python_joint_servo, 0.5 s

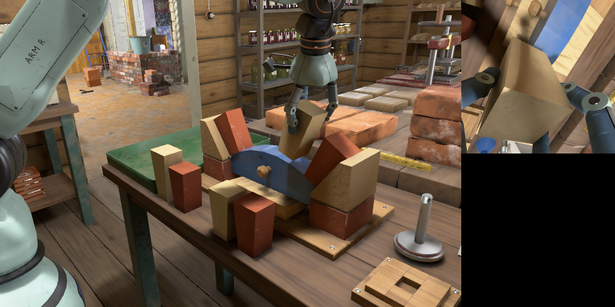R joints 32 27 73 18 69 -29, 518 -255 232, 16 13 -98, 98 -14 14, 47, tips 0 -53 147, 16 14 149, -15 14 149. Torso joints 236. Base. Camera -146 -616 454, 69 62 -37, 65 -76 -4
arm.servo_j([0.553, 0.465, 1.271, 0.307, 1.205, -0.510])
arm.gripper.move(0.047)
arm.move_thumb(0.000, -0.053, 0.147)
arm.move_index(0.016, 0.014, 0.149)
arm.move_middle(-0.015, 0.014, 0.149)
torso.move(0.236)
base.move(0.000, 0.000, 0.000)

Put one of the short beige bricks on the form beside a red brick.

arm.servo_j([0.541, 0.591, 1.091, 0.323, 1.268, -0.483])
arm.gripper.move(0.032)
arm.move_thumb(0.000, -0.023, 0.142)
arm.move_index(0.004, -0.004, 0.140)
arm.move_middle(-0.004, -0.003, 0.141)
